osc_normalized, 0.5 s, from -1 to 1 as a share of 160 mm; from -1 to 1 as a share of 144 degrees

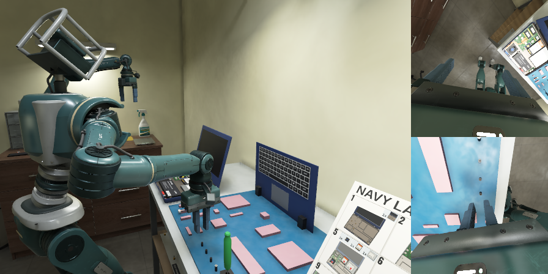R 178 -509 63, 1 0 -100, -94 34 -1, 20. L 472 249 407, 0 0 -100, 0 -100 0, 110. Base. Camera -335 -930 490, 77 60 -21, 62 -79 -1

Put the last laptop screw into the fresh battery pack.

[-0.345, -0.529, -0.009, 0.002, -0.001, -0.240, 0.63, 0.000, 0.000, 0.000, 0.000, 0.000, 0.000, -1.00, 0.000, 0.000, 0.000]
